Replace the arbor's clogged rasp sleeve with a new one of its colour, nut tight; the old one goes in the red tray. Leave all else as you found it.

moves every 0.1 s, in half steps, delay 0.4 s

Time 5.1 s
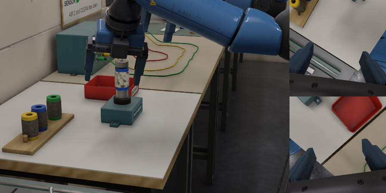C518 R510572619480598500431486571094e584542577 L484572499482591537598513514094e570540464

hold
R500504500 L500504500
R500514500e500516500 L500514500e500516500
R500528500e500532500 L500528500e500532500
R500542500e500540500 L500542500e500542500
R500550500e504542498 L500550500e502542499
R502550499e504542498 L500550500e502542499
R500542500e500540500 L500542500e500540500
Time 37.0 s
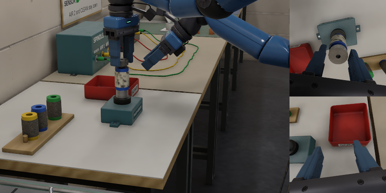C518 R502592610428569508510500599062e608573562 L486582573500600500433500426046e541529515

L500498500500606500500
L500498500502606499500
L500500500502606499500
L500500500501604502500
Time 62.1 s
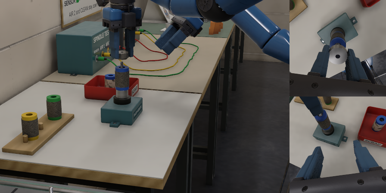C518 R513576591432571482474500597062e610573560 L486578573500600500585500552034e541530515

hold
hold
R498500501
hold
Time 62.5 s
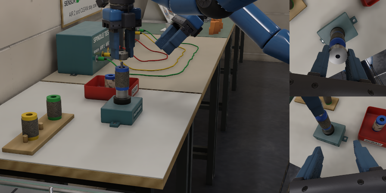C518 R514576590432571482474500597062e610573560 L486578572500600500585500552034e541529515

hold
hold
L500502500
L500506500502500499500
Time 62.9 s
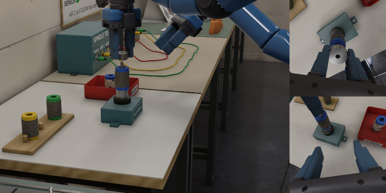C518 R513576591432571482474500597062e610573560 L486578572500600500585500552034e541529515

L500512500
L500518500
L500520500
L500516500500508500500
L502508499500546500500
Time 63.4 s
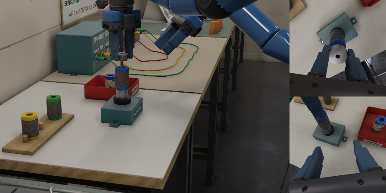C518 R513576591432571482474500597062e610573560 L486579573500600500585500552034e541530515

L501504502500588500500
L500504500500606500500
L500504500500610500500
L500504500500612500500
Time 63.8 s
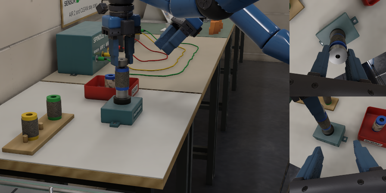C518 R513576591432571482474500597062e610573560 L486582572500600500589500546034e541530515

L500504500500610500500
L500504500500610500500
L501504502500612500500
L501504502500612500500
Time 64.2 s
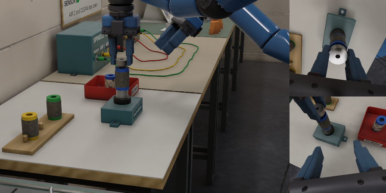C518 R513576591432571482474500597062e610573560 L486582572500600500595500469034e541530515

L501504502502610499500
L499504503502610499500
L499504503501610502500
L499504503503610501500
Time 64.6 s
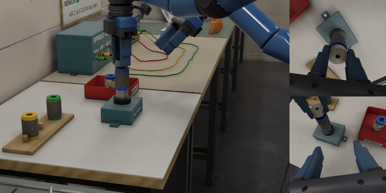C518 R513576591432571482474500597062e610573560 L486582572500600500540500409034e541529515

L499504503502610499500
L499504503502612499500
L499504503502610499500
L501504502502610499500
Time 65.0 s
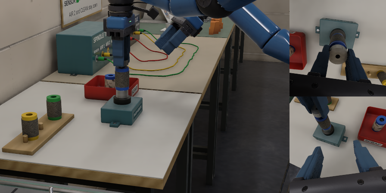C518 R513576591432571482474500597062e610573560 L486582573500600500451500413034e541529515

L501504502502610499500
L501504502502610499500
L501504502502612499500
L501504502502612499500
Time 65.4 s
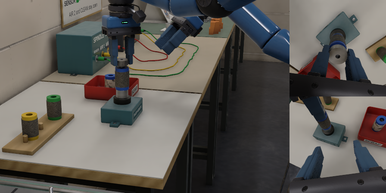C518 R513576591432571482474500597062e610573560 L486582573500600500405500468034e541529515

L501504502500610500500
L501504502500610500500
L501504502502610499500
L501504502500610500500
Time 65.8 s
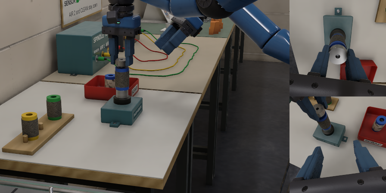C518 R513576591432571482474500597062e610573560 L486582573500600500413500549034e541529515

L501504502500612500500
L501504502500612500500
L501504502500604500500
L501504502500564500500
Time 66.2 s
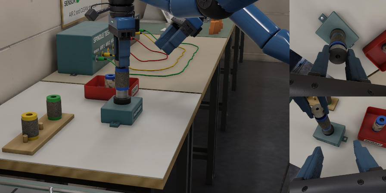C518 R513576591432571482474500597062e610573560 L486583572500600500478500597034e541530515

L501504502500522500500
hold
hold
L501506502500500500511
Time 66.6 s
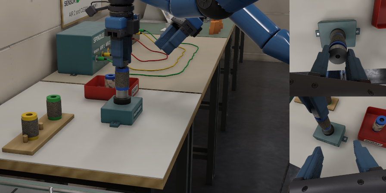C518 R513576591432571482474500597062e610573560 L486583572500600500552500585034e541530515

hold
hold
L501504502
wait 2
L502498499500476500500
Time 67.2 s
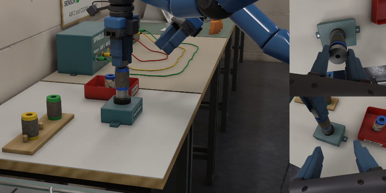C518 R513576591432571482474500597062e610573560 L486583572500600500555500583045e541530515

L500498500500432500500
L500500500500400500500
L500500500500392500500
L500500500500392500500
